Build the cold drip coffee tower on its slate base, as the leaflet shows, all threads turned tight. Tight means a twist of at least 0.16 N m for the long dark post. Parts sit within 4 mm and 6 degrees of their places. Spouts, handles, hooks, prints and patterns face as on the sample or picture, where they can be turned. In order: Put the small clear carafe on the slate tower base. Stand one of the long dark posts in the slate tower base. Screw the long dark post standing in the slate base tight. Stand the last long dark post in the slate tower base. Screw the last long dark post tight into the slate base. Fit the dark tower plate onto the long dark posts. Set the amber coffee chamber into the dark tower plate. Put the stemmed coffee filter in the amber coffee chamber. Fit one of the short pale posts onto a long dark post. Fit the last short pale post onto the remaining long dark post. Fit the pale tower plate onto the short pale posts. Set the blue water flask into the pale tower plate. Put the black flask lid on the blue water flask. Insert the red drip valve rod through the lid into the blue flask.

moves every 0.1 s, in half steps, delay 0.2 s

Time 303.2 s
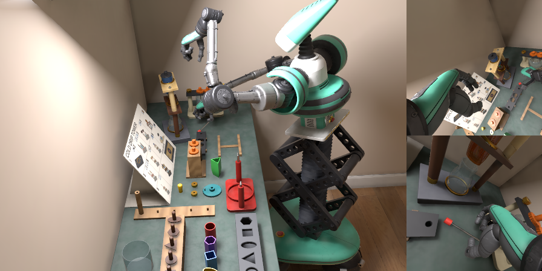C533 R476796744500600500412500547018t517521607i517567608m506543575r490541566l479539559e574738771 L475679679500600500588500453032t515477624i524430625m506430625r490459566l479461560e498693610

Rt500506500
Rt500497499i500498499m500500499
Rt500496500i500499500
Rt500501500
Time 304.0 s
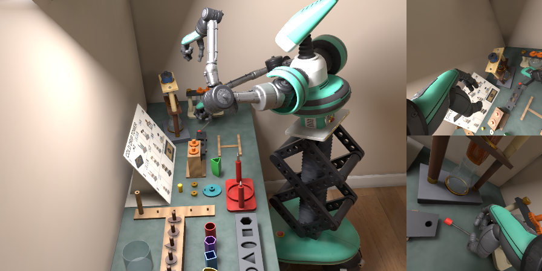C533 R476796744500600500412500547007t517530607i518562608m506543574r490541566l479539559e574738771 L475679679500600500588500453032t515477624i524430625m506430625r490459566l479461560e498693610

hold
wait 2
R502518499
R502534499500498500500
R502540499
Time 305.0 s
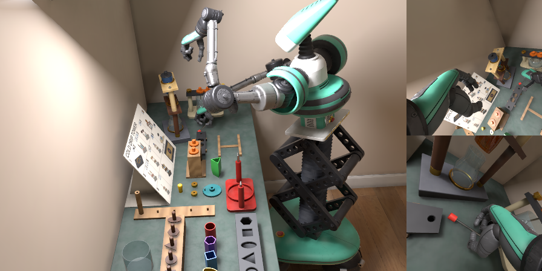C533 R477804743500600500411500546007t517531607i518563608m506544575r490541566l479539559e575742769 L475679679500600500588500453032t515477624i524430625m506430625r490459566l479461560e498693610

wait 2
R500500500
R500502500
R500506500
R500510500
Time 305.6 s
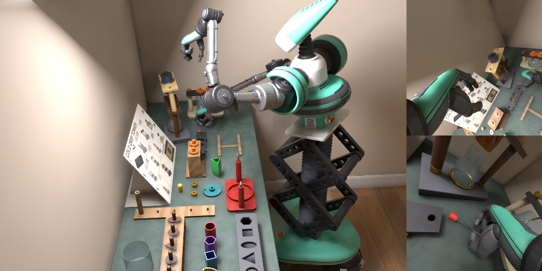C533 R477804743500600500411500546007t517531607i518563608m506544575r490541566l479539559e575742770 L475679679500600500588500453032t515477624i524430625m506430625r490459566l479461560e498693610

R502512499
R502512499
R500512500
R500500500
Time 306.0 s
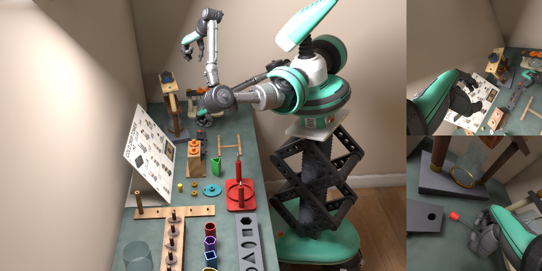C533 R477807743500600500411499546007t517531607i518562608m506544575r490541566l479539559e575743769 L475679679500600500588500453032t515477624i524430625m506430625r490459566l479461560e498693610

R502498499
Ri499501500
hold
hold
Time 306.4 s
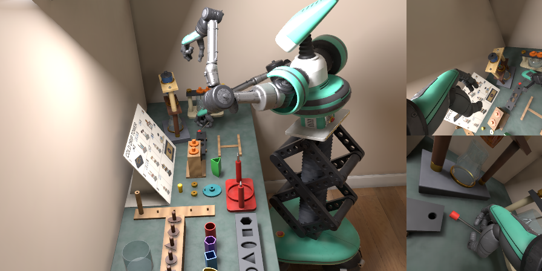C533 R477807743500600500411499546007t517531607i518562608m506544575r490541566l479539559e575743769 L475679679500600500588500453032t515477624i524430625m506430625r490459566l479461560e498693610

hold
Rt500501500
Rt500505500i500495500
hold
Ri500495500
Ri500495500
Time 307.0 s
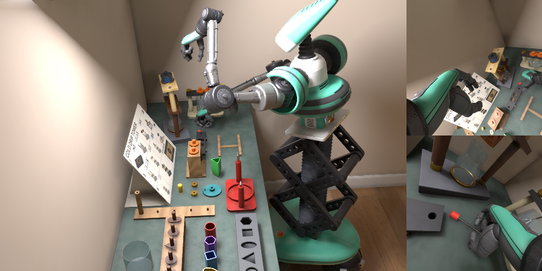C533 R477807743500600500411500546004t517534607i518561608m506544575r490541566l479539559e575743769 L475679679500600500588500453032t515477624i524430625m506430625r490459566l479461560e498693610

Rt500501500i500495500
Rt500501500i500495500
Rt500502500i500495500
Rt500499499i500499499
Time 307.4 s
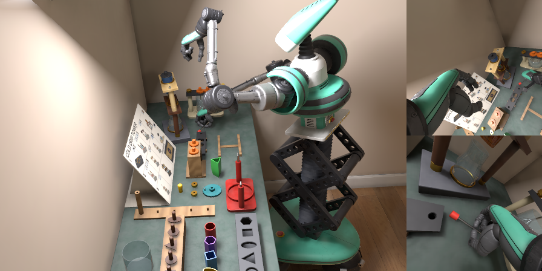C533 R477806743500600500411499546000t517536607i519556608m506544575r490541566l479539559e575743769 L475679679500600500588500453032t515477624i524430625m506430625r490459566l479461560e498693610

R500502500t501501498i501498498m500500499r500500499
Rt501503497i501497497m500500497r500500497l500500497
R500502500
Rt500503499i500497499m500500497r500500497
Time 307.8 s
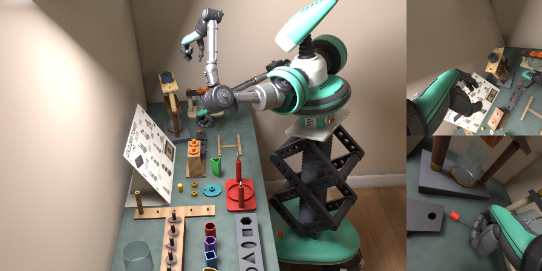C533 R477807743500600500411500546000t517536606i519554608m506544574r490541565l479539559e575743769 L475679679500600500588500453032t515477624i524430625m506430625r490459566l479461560e498693610

R502502499m500500497r500500497l500500498
Rm500500497l501501498
Rm500500497r499500497l501501498
Rm500500497l500501498
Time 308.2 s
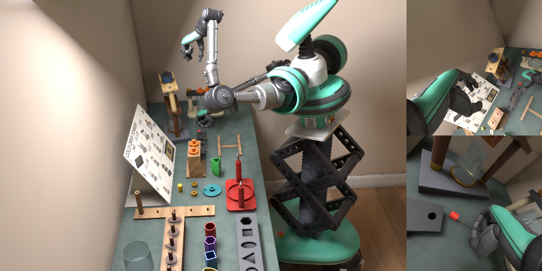C533 R477807743499600500411499546000t518537605i519553607m506544570r491540562l479539556e575743769 L475679679500600500588500453032t515477624i524430625m506430625r490459566l479461560e498693610

hold
Rm500500497r500501498l500501498
hold
hold
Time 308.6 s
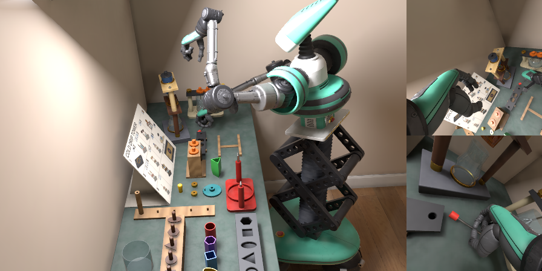C533 R477807743499600500411499546000t518537606i519553607m506544566r490541558l478541553e575743769 L475679679500600500588500453032t515477624i524430625m506430625r490459566l479461560e498693610

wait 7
R500498500
R500492500
R500486500
R501484502
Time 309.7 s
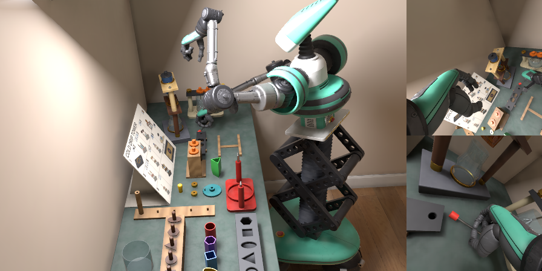C533 R477807743500600500411500546000t518537606i519553607m506544565r490541557l478541552e575743769 L475679679500600500588500453032t515477624i524430625m506430625r490459566l479461560e498693610

R500482500
R500480500
R500480500t501503499r500501500
R500482500i501497499
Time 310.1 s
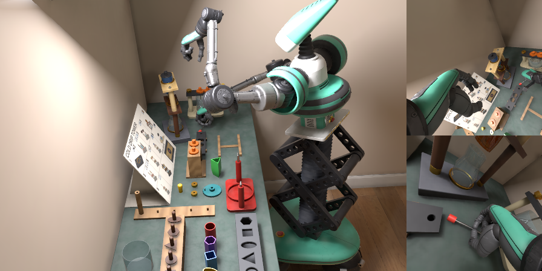C533 R477803743500600500411500546000t518537606i519553607m506544565r490541557l478541552e575742770 L475679679500600500588500453032t515477624i524430625m506430625r490459566l479461560e498693610

R500488500
Rt500503499
Ri500496498
hold
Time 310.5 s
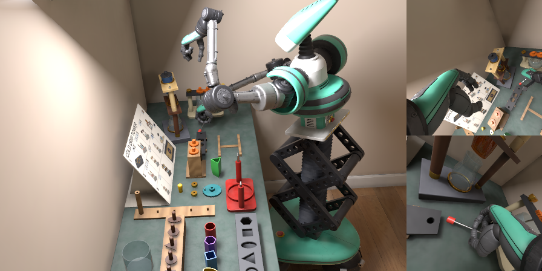C533 R477800743500600500411500546000t518537606i520553608m506544565r490542557l479541552e575741770 L475679679500600500588500453032t515477624i524430625m506430625r490459566l479461560e498693610

hold
R502512499
R502524499
R500528500
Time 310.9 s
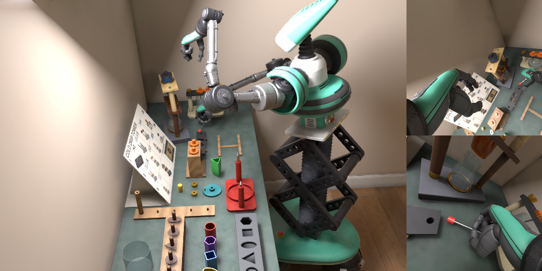C533 R477800743500600500411500546000t518537606i519552608m506544565r490542557l479541552e575741770 L475679679500600500588500453032t515477624i524430625m506430625r490459566l479461560e498693610

R500526500i500497498
Rt500501500i500499500
Rt500499500i500501500
R500502500t500498500i500501500
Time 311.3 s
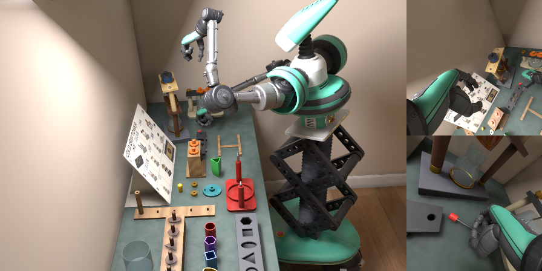C533 R477806743500600500411500546000t518537606i519553608m506544565r490542557l479541552e576743769 L475679679500600500588500453032t515477624i524430625m506430625r490459566l479461560e498693610

R500502500t500498500i500502500
Rt500497500i499503500
Rt500494501i499508500m500500502r500500501l500499501
Ri499508499r500500502l500498504
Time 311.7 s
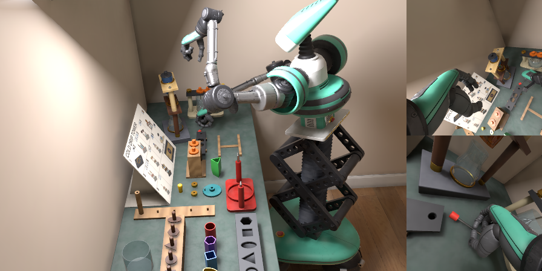C533 R477806743500600500411500546000t517535606i519554608m506544565r490542557l479541552e576744769 L475679679500600500588500453032t515477624i524430625m506430625r490459566l479461560e498693610

Rt500498500m500498504r500497504l500499503
Ri500502500m500500506r500498506l500499502
Rm500500506l500500502
Rm500501505r500501503
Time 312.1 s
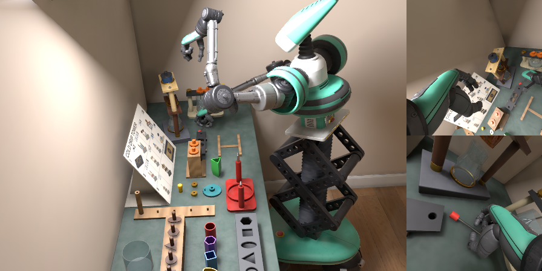C533 R477806743500600500411500546007t517531607i518563607m506543568r490540561l478540555e576744769 L475679679500600500588500453032t515477624i524430625m506430625r490459566l479461560e498693610

Rm500500502r500500502
Rm500500501r500500502l501500502
Rm500500501
R500498500
R500486500l500500501
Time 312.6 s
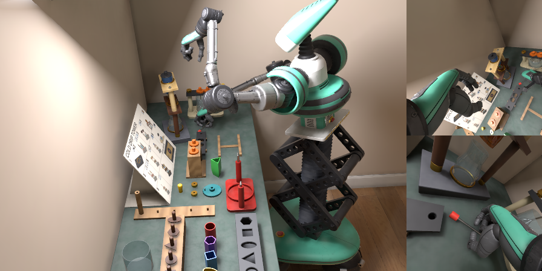C533 R477806743500600500411500546007t517531606i518563608m506543574r490540566l479540558e576744769 L475679679500600500588500453032t515477624i524430625m506430625r490459566l479461560e498693610

R499472498
R495462489l500499501
R492460480499500498500e484478495
R489466476
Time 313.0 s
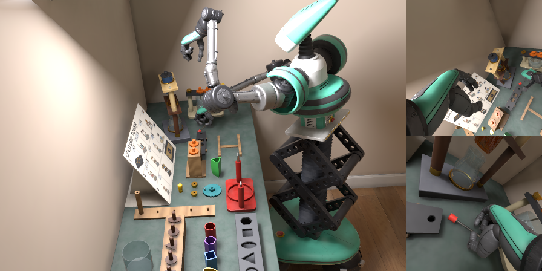C533 R476802743499600500411499546007t517531606i518563608m506543574r490540566l479540559e575743769 L475679679500600500588500453032t515477624i524430625m506430625r490459566l479461560e498693610

R490476480
R495488489
hold
hold
